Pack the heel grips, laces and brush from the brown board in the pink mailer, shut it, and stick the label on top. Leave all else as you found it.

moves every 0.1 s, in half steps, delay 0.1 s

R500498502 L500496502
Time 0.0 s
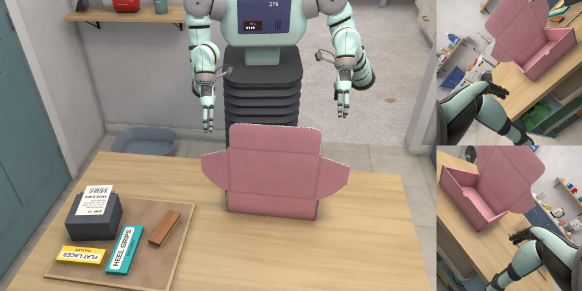C538 R486676510500600500494500400081t513490603i518589604m503590605e477685583 L588669514500600500506500600081t513510603i518411604m503410605e625678574

E490495
E466484
R498496502 E438471
E421463
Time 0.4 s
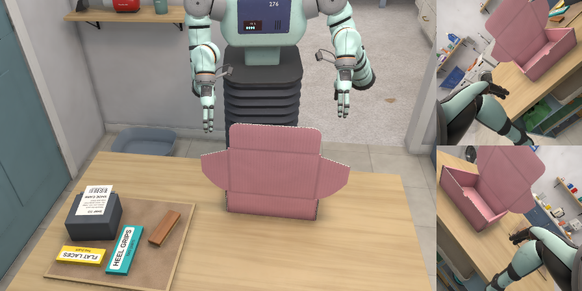C538 R486676510500600500494500400081t513490603i518589604m503590605e477685583 L588669513500600500506500600081t513510603i518411604m503410605e625677574

E425465
E449476
hold
hold
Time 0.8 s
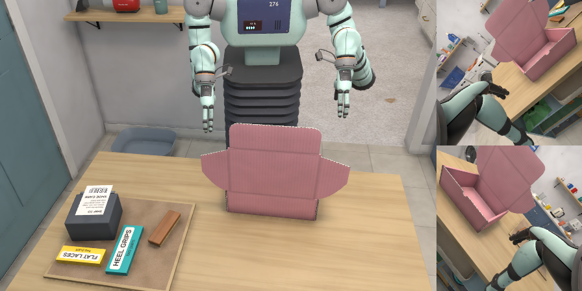C538 R486676510500600500494500400081t513490603i518589604m503590605e477684583 L588669513500600500506500600081t513510603i518411604m503410605e625677574

hold
hold
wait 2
R477486488498492501500e460492482 L504484489494504507500
R453476472498484501500t500502501i500498501m500497500e419480468 L511472476487508516500
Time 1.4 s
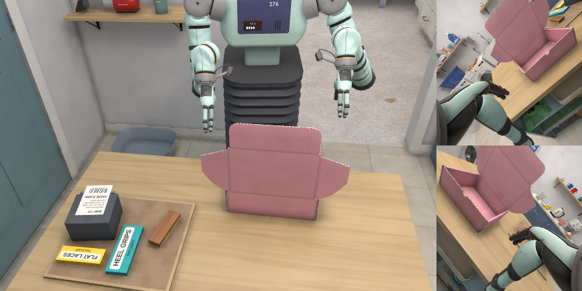C538 R486676510500600500494500400081t513490603i518589604m503590605e477684583 L588669513500600500506500600081t513510603i518411604m503410605e625677574

R445474467499476503500t500505501i500495501m500495500e396468466 L514470472484512522500
R446474471497468503500m500495500e404466474 L513472475480514524500
R449474472495464504500t500505501m500499500 L515472478478512525500
R450474474495464504500t500511501i500494501m500497500 L516472478477512527500
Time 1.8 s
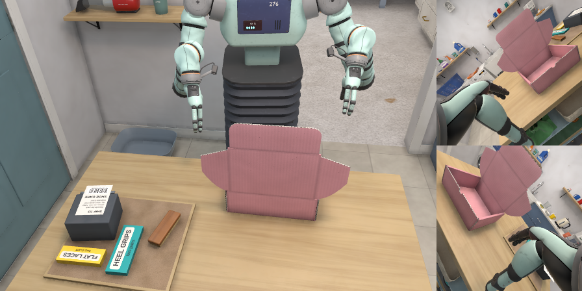C538 R476671503498600499512499401078t513494604i518584605m503585605e458679576 L590663507484598490514513598081t513510603i518411604m503410605e624679576

R451472473497464503500t500501500i500499500m500499500 L516474478477514527500
R452474470497464503500t500498500i500501500 L516474476479514527500
R452476469495464504500 L514474477479514527500e477510501
R450476469495466504500 L514474477479514527500e473510498
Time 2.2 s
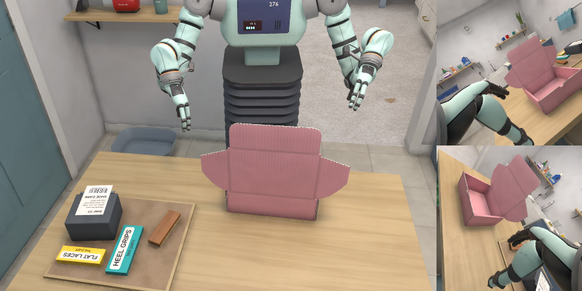C538 R465666497495600496539498408073t513498605i518582606m503584605e447672572 L593657501463590477519532593081t513510603i518411604m503410605e622681579

R451476471495466504500 L514474477479514527500
R451476471496464506500 L514474477479512527500
R452476470496464506500e486458467 L516476476480512528500
R452476470496466506500e491454465 L516476476479514527500
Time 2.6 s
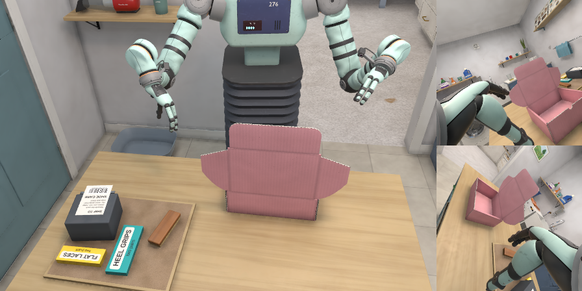C538 R453661489494599492563497422076t513495605i518584606m503584605e442663566 L595651495443576469521550584081t513510603i518411604m503410605e618682578

R452476470496464506500e490448463 L514476477479514527500
R451476471496464506500e490442463 L513476475479512527500
R451476471496466506500e492436460 L513474475479512527500
R452474470498468505500 L513474475479514527500
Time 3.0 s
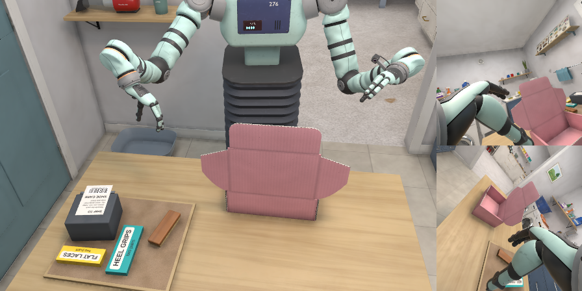C538 R442657482493599487582498442076t513495605i518584606m503584605e439652558 L598646489425557466517566573081t513510603i518411604m503410605e614681573

R452476469497474503500 L515474474482512523500
R454476470497482503500 L515472474486508519500
R473482483 L508480483493504509500
R491490499
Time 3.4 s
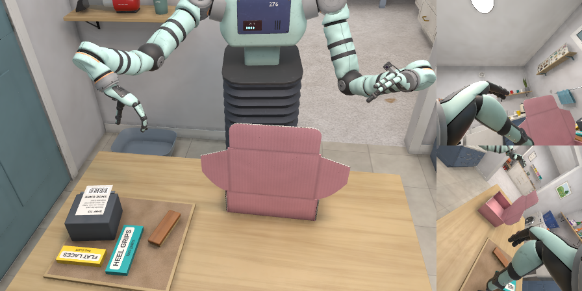C538 R432652475495599485592499461076t513495605i518584606m503584605e438635550 L601640483414538467510578562081t513510603i518411604m503410605e613677566

hold
hold
hold
hold
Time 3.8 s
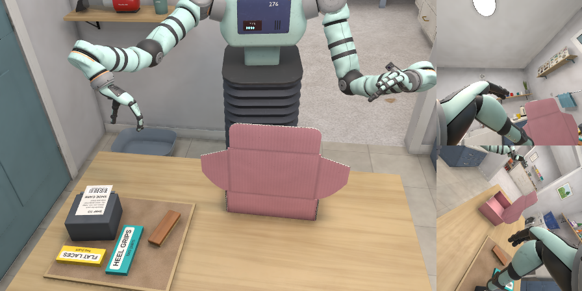C538 R430651474494599484592500461076t513495605i518584606m503584605e438633549 L601639482413537467510578561081t513510603i518411604m503410605e613677566

hold
R502496506 L502496504
R502494506
hold
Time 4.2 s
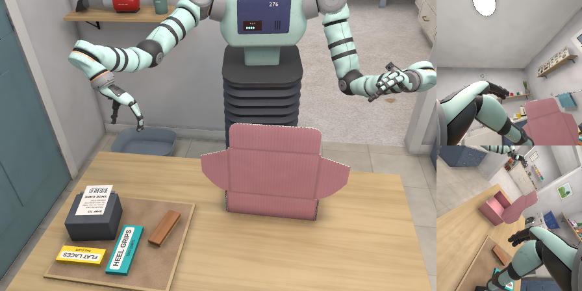C538 R431651474493599484592500461076t513495605i518584606m503584605e438633550 L601639482413537467510578561081t513510603i518411604m503410605e613677566

hold
hold
B502497502
B507489510
B514478520
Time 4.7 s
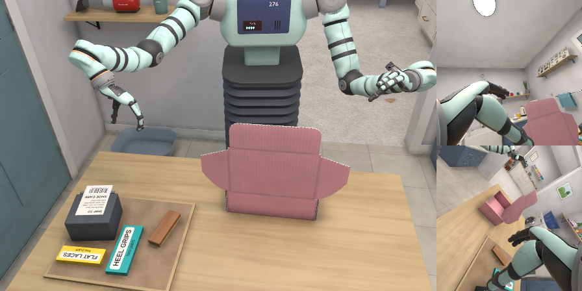C538 R431651474493599484592500461076t513495605i518584606m503584605e437633549 L601639482413537467510578561081t513510603i518411604m503410605e613677565

B521468529
B527459536
B531453541
B533450544
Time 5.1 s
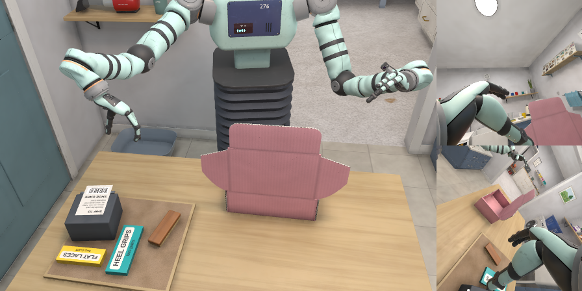C538 R430651458494599484595500469076t513495605i518584606m503584605e430633533 L599639480416537459504578562081t513510603i518411604m503410605e603677564

R503496503 B533451545
B531454542
B527459537
B522467529
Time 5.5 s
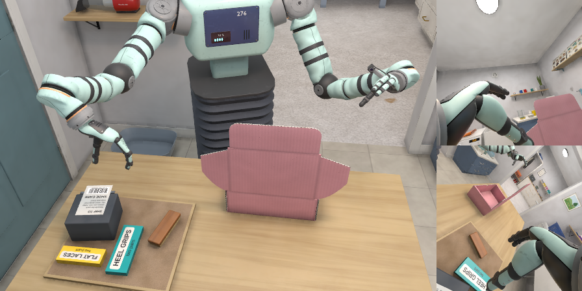C538 R429652431497599484598500481076t513495605i518584606m503584605e421633506 L594639475423537449497578562081t513510603i518411604m503410605e588677560

B515477520
B507488510
hold
hold
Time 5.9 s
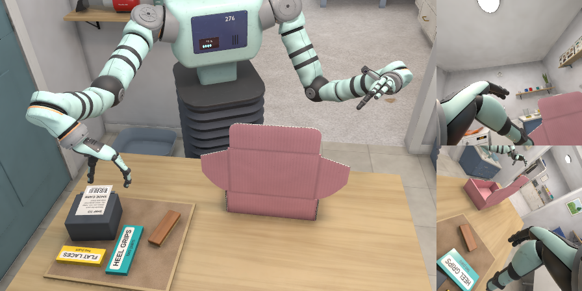C538 R431652417498599484599500488076t513495605i518584606m503584605e418634493 L592639473426537444493578562081t513510603i518411604m503410605e581677557

hold
hold
hold
hold
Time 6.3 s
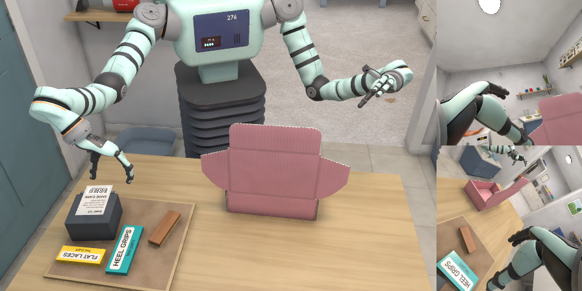C538 R432651419498599483599500488076t513495605i518584606m503584605e418633493 L594639474426537444492578561081t513510603i518411604m503410605e581677557

hold
hold
hold
hold
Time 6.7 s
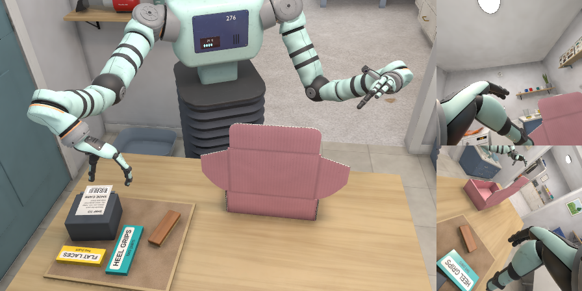C538 R432651418498599483599500488076t513495605i518584606m503584605e417633493 L593639473426537444492578562081t513510603i518411604m503410605e581677557

R500504502 L500504500e511504507
R500516502e494516499 L500516500e529516521
R500530502e486532498 L500528500e538532528
R500540502e483546496 L500540502e536540528
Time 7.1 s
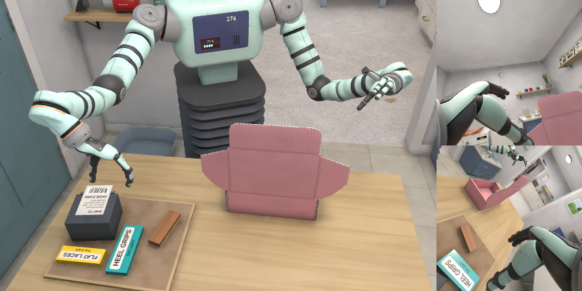C538 R432653418498599483599500488076t513495605i518584606m503584605e417635493 L593641473426537444492578562081t513510603i518411604m503410605e584678560

R500550502502500500500e483552496 L500550502500500500500e531544524
R500548502e483550496 L500548502e527544519
R500540502e485550496 L500540502e522542511
R498536502e485548494 L500536502500500502500e519540508
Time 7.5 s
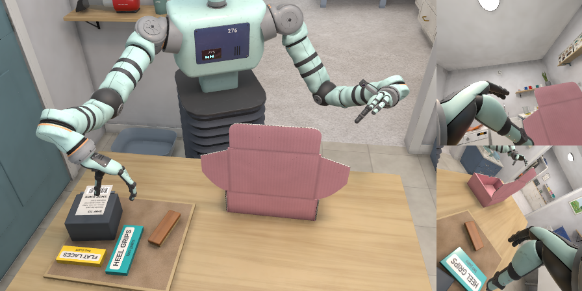C538 R432665418497599484599501488076t513495605i518584606m503584605e413647492 L593652473426538444492578562081t513510603i518411604m503410605e591688566

R499536504e485546494 L500536502e519540506
R500534504e483546494 L500536502500500500500e517540506
R500536502e483544494 L498538502e517542506
R498538502e481544494 L500538502e517542506
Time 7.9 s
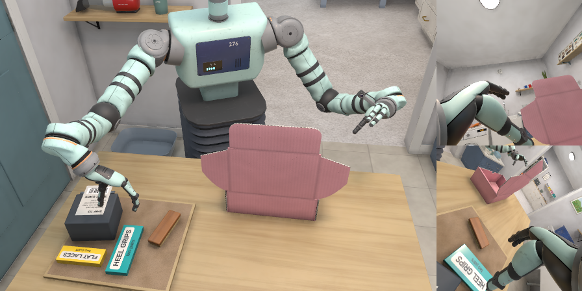C538 R432674418497599484599501488076t513495605i518584606m503584605e409658492 L593661473426537444492578563081t513510603i518411604m503410605e595697568

R498536502e479542495 L500534502e519542504
R500534504e475540497 L499534504e519542506
R500530504e473536497 L499530504e521540505
R499518504498500498500e473528495 L500520504498500500500e527534503
